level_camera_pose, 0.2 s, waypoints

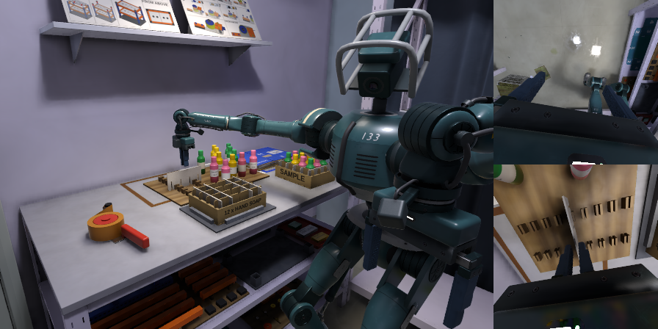R -276 393 1296, 1 100 -1, 69 -1 -73, 13. L 216 273 340, 0 100 0, -46 0 89, 110. Base. Camera 512, 0 29 96, 100 0 0
R431598574501600499569499427013 L554568335500600500454500589110 B500500500

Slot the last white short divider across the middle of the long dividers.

R431602574500600500569500427013
